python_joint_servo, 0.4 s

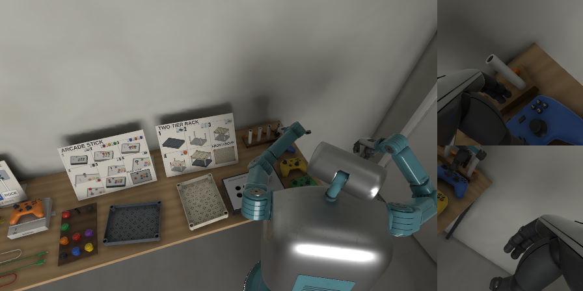R joints 56 51 -22 125 61 -98 29, 488 -258 213, 0 0 -100, 96 29 0, 42, tips 15 18 124, 21 75 125, 4 76 125. L joints 69 0 -47 62 5 -93 67, 667 89 77, 0 0 -100, -85 -52 0, 89, tips 15 6 125, 21 -99 125, 4 -99 125. Torso joints 239. Base. Camera -381 283 1207, 65 11 -75, 14 -99 -3
right.servo_j([0.975, 0.888, -0.382, 2.190, 1.059, -1.707, 0.511])
right.gripper.move(0.042)
right.move_thumb(0.015, 0.018, 0.124)
right.move_index(0.021, 0.075, 0.125)
right.move_middle(0.004, 0.076, 0.125)
left.servo_j([1.212, -0.008, -0.815, 1.078, 0.084, -1.626, 1.175])
left.gripper.move(0.089)
left.move_thumb(0.015, 0.006, 0.125)
left.move_index(0.021, -0.099, 0.125)
left.move_middle(0.004, -0.099, 0.125)
torso.move(0.239)
base.move(0.000, 0.000, 0.000)

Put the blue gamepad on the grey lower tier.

right.move_index(0.021, 0.075, 0.124)
left.servo_j([1.151, -0.010, -0.830, 1.015, 0.051, -1.518, 1.204])
left.gripper.move(0.073)
left.move_thumb(0.015, -0.001, 0.124)
left.move_index(0.021, -0.087, 0.125)
left.move_middle(0.004, -0.090, 0.125)
